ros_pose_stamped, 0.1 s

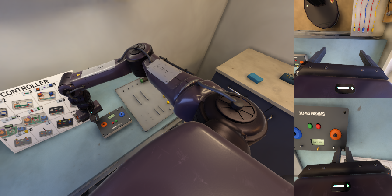R 536 -78 48, 0 0 -100, 6 100 0, 15. L 338 280 232, 0 0 -100, 24 97 0, 110. Base. Head -46 52. Camera 109 -52 649, 43 -45 -78, -72 -70 0
right_pose: {position: {x: 0.5358, y: -0.0775, z: 0.0481}, orientation: {x: -0.028, y: -1.000, z: 0.001, w: 0.000}}
right_gripper: {position: 0.0145}
left_pose: {position: {x: 0.3376, y: 0.2798, z: 0.2318}, orientation: {x: -0.122, y: -0.993, z: 0.000, w: 0.002}}
left_gripper: {position: 0.1100}
base: {forward: 0.0000, left: 0.0000, turn_left: 0.000}
head: {pan: -0.800, tilt: 0.900}

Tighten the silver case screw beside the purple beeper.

right_pose: {position: {x: 0.5353, y: -0.0780, z: 0.0493}, orientation: {x: 0.186, y: -0.983, z: 0.001, w: 0.001}}
left_pose: {position: {x: 0.3375, y: 0.2797, z: 0.2318}, orientation: {x: -0.122, y: -0.993, z: -0.001, w: 0.002}}
base: {forward: 0.0000, left: -0.0001, turn_left: 0.000}
